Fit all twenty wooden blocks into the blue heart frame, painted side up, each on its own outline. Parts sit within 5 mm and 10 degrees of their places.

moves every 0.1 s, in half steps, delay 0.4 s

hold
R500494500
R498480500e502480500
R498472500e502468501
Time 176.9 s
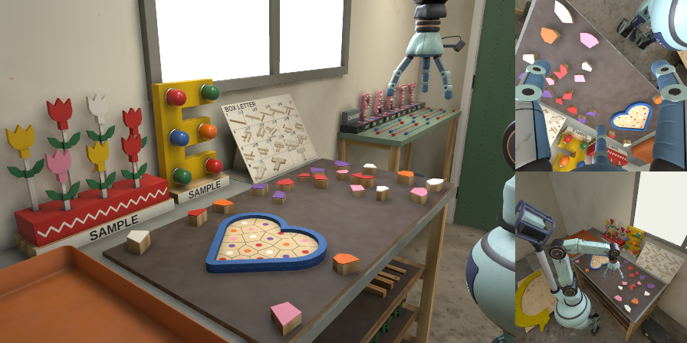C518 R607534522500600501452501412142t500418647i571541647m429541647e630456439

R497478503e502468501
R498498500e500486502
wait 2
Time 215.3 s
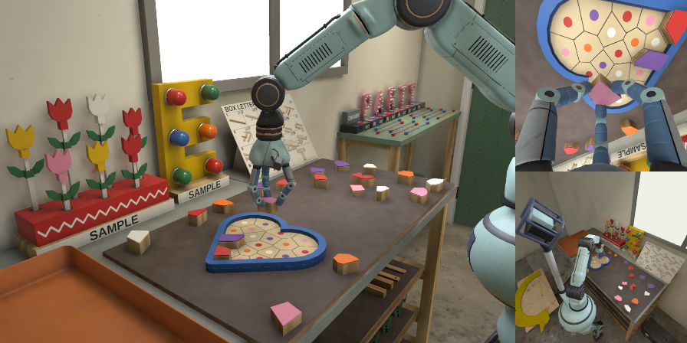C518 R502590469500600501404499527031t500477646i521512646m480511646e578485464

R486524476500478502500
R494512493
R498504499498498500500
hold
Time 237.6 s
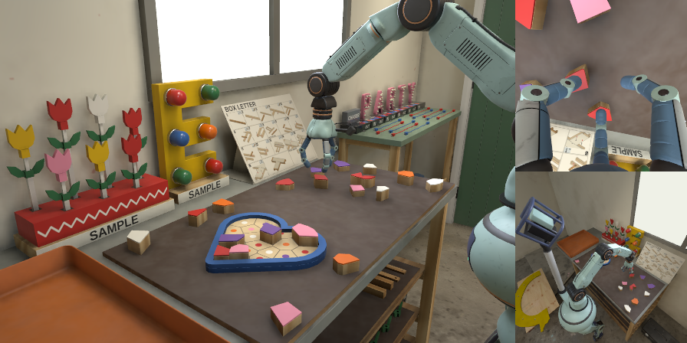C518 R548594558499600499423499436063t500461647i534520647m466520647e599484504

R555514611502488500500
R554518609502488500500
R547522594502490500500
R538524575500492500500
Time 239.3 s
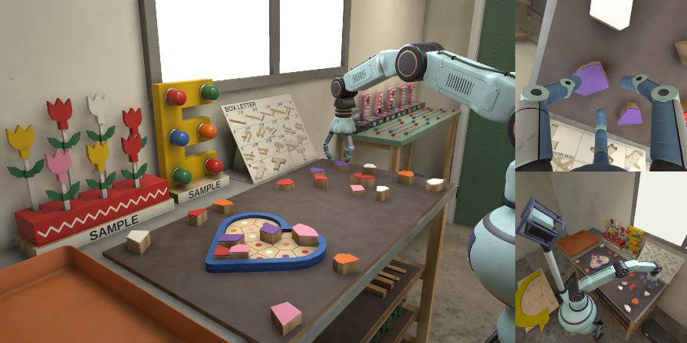C518 R575603610499600501437500422063t500461647i534520647m466520647e611516535

hold
hold
hold
hold
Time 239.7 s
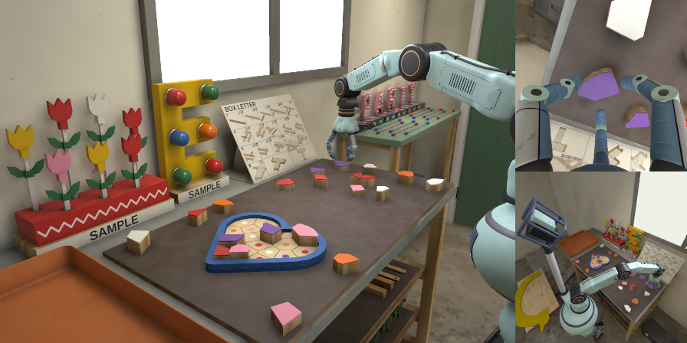C518 R578603614499600500437500422063t500461647i534520647m466520647e614516538

hold
R498504500
R497512503500498500500
R495520503
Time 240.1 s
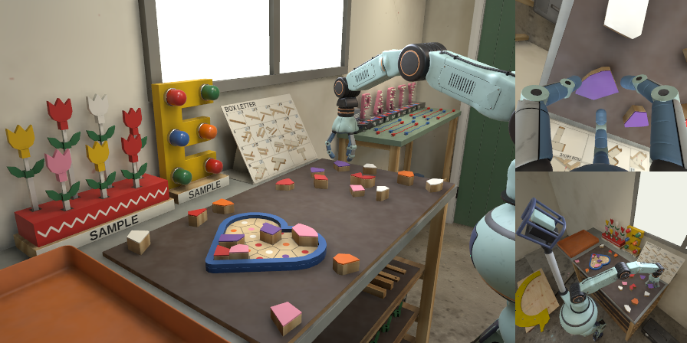C518 R577603613499600500437500422063t500461647i534520647m466520647e614516538

R497524503
R499524502
R500524500
R500518500
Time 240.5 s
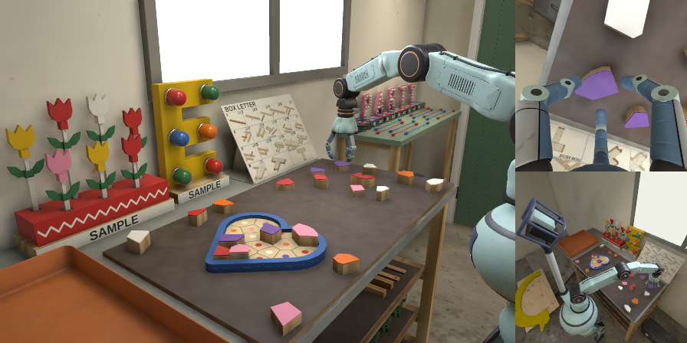C518 R577604613499600500438500422063t500461647i534520647m466520647e613517538

R500512500
hold
R500502500
Rt500506500i496497500m505497500
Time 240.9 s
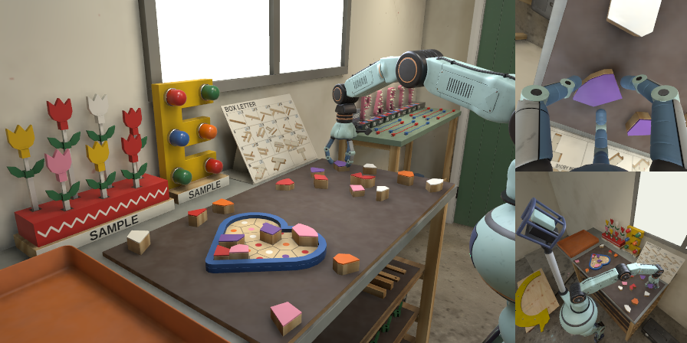C518 R576610614499600500438500422063t500461647i534520647m466520647e613521539

hold
Rt500506500i496498500
Rt500506500i495498500m505497500
Rt500502500i499500500m501499500
